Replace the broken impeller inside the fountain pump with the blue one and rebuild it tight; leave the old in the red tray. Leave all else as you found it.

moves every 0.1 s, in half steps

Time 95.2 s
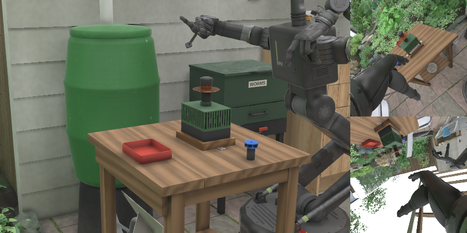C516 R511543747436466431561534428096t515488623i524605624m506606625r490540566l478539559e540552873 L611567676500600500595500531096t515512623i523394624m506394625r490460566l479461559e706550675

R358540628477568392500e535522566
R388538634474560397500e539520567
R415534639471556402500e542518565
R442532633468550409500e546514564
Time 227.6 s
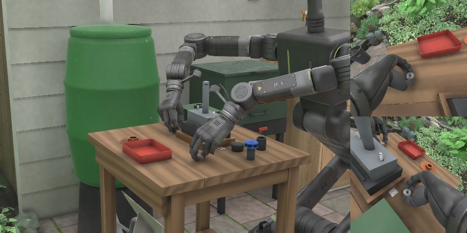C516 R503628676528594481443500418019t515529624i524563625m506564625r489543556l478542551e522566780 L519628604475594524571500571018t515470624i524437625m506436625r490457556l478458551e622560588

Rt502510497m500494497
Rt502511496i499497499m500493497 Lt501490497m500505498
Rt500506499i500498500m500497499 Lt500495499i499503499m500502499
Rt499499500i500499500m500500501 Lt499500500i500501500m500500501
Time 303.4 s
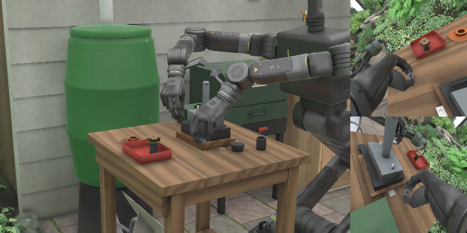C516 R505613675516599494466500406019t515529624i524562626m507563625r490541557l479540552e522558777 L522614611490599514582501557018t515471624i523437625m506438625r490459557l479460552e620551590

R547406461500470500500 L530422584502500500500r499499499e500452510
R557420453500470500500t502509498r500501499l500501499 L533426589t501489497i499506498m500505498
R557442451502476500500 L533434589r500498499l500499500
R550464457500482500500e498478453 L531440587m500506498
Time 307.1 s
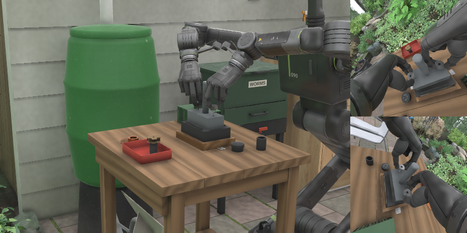C516 R520600662515599498491500400018t515529625i524562626m506563626r490543556l478542551e521552765 L532598641489599513582502557018t514471624i523437625m506438625r490457556l478458551e616539596

R502508502 L500508500
R502508502 L502510500
R502510502 L502510500
R502506502 L502510500
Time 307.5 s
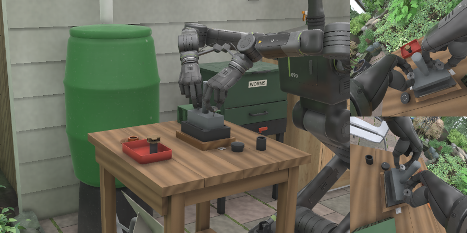C516 R520601662514599498491499400018t515529625i524562626m506563626r490543556l478542551e521553765 L532599641488598514582502557018t515471624i523437625m506439625r490457556l478458551e616540596

R502494500 L502496500
hold
hold
hold
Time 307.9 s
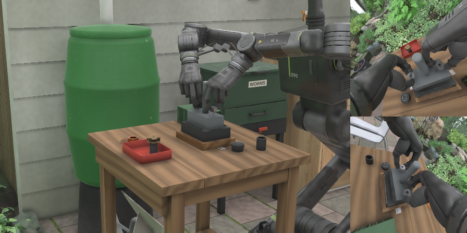C516 R520601662514599498491499400018t515530625i524562626m506564626r490543556l478542551e521553765 L532599641489598514582501557018t516471624i523437625m506438625r490457556l478458551e616540596

hold
L502498502
Lt501484496i499508498m499507497
Ri499495498 L502500502t501481494i499509497m499509496
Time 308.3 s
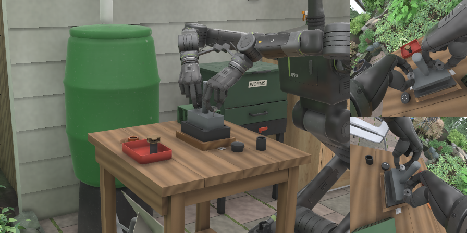C516 R520601662514599498491499400018t515530625i524562626m506564626r490543556l478542551e521553765 L532599641489598514582501557018t515470624i523437625m506439625r490457556l478458551e616540596

L502502502t501481494i499510497m500510496
Lt501481494
L502502500
hold
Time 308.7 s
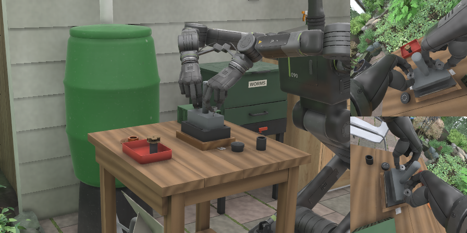C516 R520601662514599498491499400018t515530625i524562625m506564626r490543556l478542551e521553765 L532599641489598514582502557017t515470624i524437625m507439625r490457556l478458551e616540596

hold
L504498501
hold
L502498500
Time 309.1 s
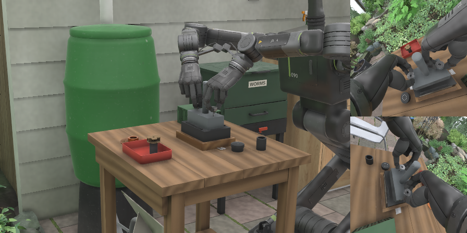C516 R520601662514599498491499400018t515530625i524562625m506564626r490543556l478542551e521553765 L532599641489598514582501557017t515470624i524437625m507439625r490457556l478458551e616540595

L498496498
L498496500
L500496502
L503494505
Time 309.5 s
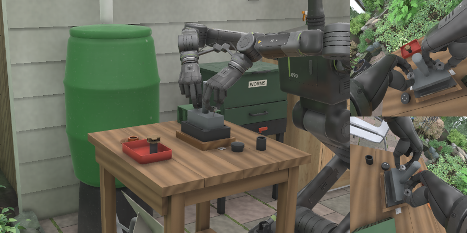C516 R520601662514599498491499400018t515530625i524562625m506564626r490543556l478542551e521553765 L532599641489598514582501557017t515470624i524437625m507439625r490457556l478458551e616540596

hold
L503496503
L502500500
L500502500
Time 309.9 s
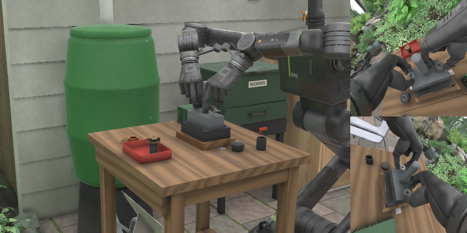C516 R520601662514599498491499400018t515530625i524562625m506564626r490543556l478542551e521553765 L532599642489598514582501557017t515470624i524437625m507439625r490457556l478458551e616540596

L500504500
hold
L502502502
L504502499
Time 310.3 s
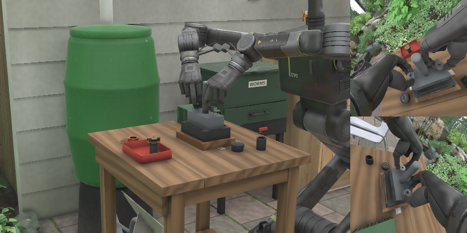C516 R520601662514599498491499400018t515530625i524562625m506564626r490543556l478542551e521553765 L532599642489598514582502557017t515470624i524437625m507439625r490457556l478458551e616541596

hold
L506498501
hold
L506498501
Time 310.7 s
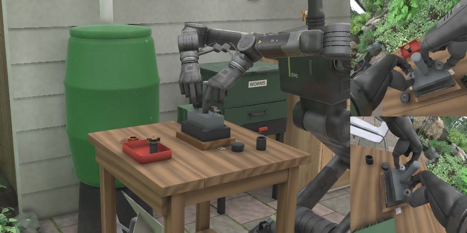C516 R520601662514599498491499400018t515530625i524562625m506564626r490543556l478542551e521553765 L532599642489598514582501557017t515470624i524437625m507439625r490457556l478458551e616541596

L506496499
L504496499
L502494498
L500494498
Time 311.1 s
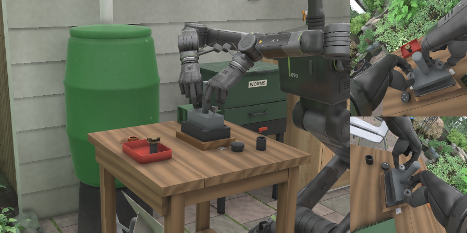C516 R520601662514599498491499400018t515530625i524562625m506564626r490543556l478542551e521553765 L533599641489598514582501557017t515470624i524437625m507439625r490457556l478458551e616540595

hold
L502500500
hold
L502502500
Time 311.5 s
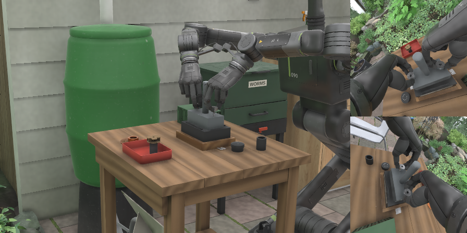C516 R520601662514599498491499400018t515530625i524562625m506564626r490543556l478542551e521553765 L533599641489598514582501557017t515470624i524437625m507439625r490457556l478458551e617541595

L502502500
hold
L502502502t503481494i498510497
L502502502
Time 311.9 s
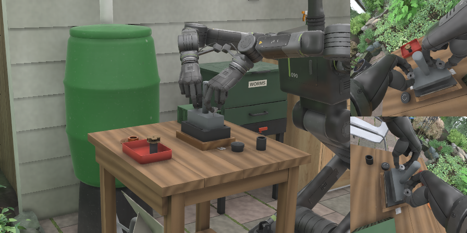C516 R520601662514599498491499400018t515530625i524562625m506564626r490543556l478542551e521553765 L533600641489598514582501557017t515470624i524437625m507439625r490457556l478458551e617541595

L502502502
L500502500
L500502500
Rt502509497i499496499m501494498 L502502502
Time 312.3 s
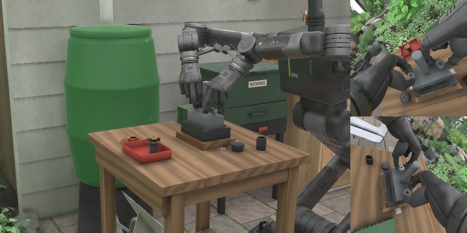C516 R520601662514599498491499400018t515530625i524562625m506564626r490543556l478542551e521553765 L532601641489598514582501557017t516470624i524437625m507439625r490457556l478458551e616542595

L502502502
L502502502
L502502500
L502502502
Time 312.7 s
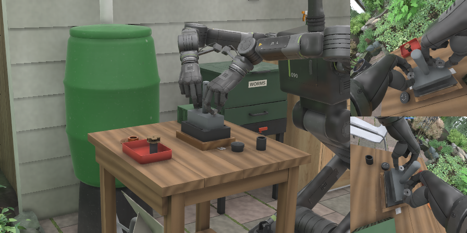C516 R520601662514599498491499400018t516529624i524562625m507563626r490543556l478542551e521553765 L533601641489598514582501557017t516470624i524437625m507439625r490457556l478458551e616542595

L502502502
L502502502
L500502500
L500502500t500481494
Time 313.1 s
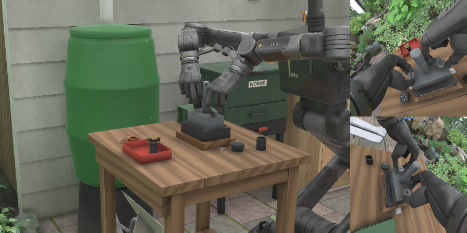C516 R520601662514599498491499400018t516529624i524562625m507563626r490543556l478542551e521553765 L533602641489598514582501557017t516470624i524437625m507439625r490457556l478458551e616543595

L500502502
L502502502
hold
L502504502
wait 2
L502502502
hold
L502498500
hold
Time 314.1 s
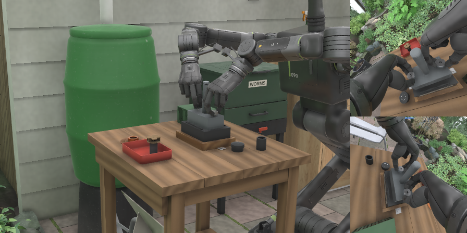C516 R520601662514599498491499400018t516529624i524562625m507563626r490543556l478542551e521553765 L533602641489598514582501557017t516470624i524438625m507439625r490457556l478458551e616543595

Rt500509498
hold
hold
hold
R502500502 Lt500483495m499507497
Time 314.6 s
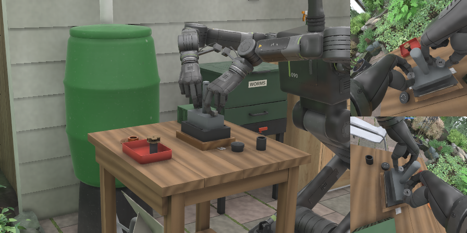C516 R520601662514599498491499400018t515529624i524562625m507563626r490543556l478542551e521553765 L533602641489598514582501557017t516470624i524438625m507439625r490457556l478458551e616543595

R502504502 Lt500484495i498509497
R500506502 Lt500486496i498508497m500506497
R500506500
Lt500487497m500505498
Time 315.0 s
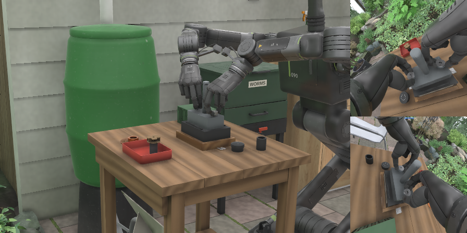C516 R520602662514599498491499400018t516529624i524562625m507563626r490543556l478542551e521554765 L532602641489598514582501557017t516470624i524437625m506439625r490457556l478458551e616543595

Li498507498
R500498502
Lt499488496
Rt500510497m499494497
R502498500t500512497i499495499m499493497 L502498500t499488497
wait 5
R500498502500500498500t501515496i499493498m499492497 Lt499486496i499509498m500506498
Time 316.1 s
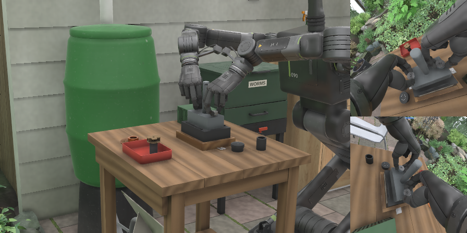C516 R520602662514599498491499400018t516530624i523562626m507563625r490543556l478542551e521554765 L532602641489598514582501557018t516471625i523437625m506439625r490457556l478458551e616543595

R498498502501502494500t501517495i499492498m499491496 L502500502502502498500t500484495i499510497m500507498
R498498502501510494500t501514496i499493498 L502500502502510498500t500483495
R500498502502520498500t501516495i499492497m500490496 L502500500502520498500m500507497
R500498502500532500500 L502500500500534500500
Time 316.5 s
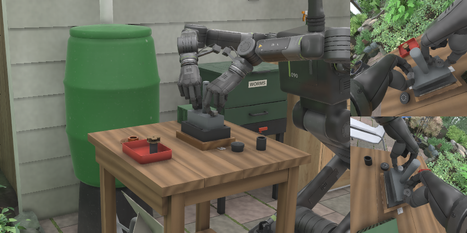C516 R520602662517598497485500401017t516530624i524562626m506563625r490543556l478542551e521554766 L532602641491598515585500552017t516470624i524437625m506439625r490457556l478458551e617543594

R500498502500544500500 L502500500500544500500
R501498504500556500500 L502500500500556500500
R501498504500562502500 L500500500500562500500e527514482
R501498504500566502500 L500500500500566502500
